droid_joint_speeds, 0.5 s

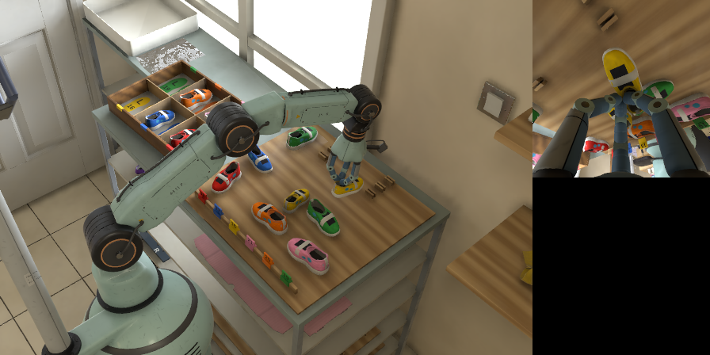R joints 105 56 49 10 87 138, -179 -616 923, 3 14 -99, -42 90 11, 1, tips 0 -8 146, 9 6 147, -6 2 146. Torso joints 165. Base. Camera -960 319 2144, 53 -45 -71, -64 -77 1

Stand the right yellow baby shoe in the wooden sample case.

[-0.19, -0.46, 0.71, 0.03, -0.29, 0.02, 1.00, 0.000, 0.000, 0.000, 0.000, 0.000, 0.000, 0.000, 0.000, 0.000, 0.000, 0.000, 0.000, 0.000]
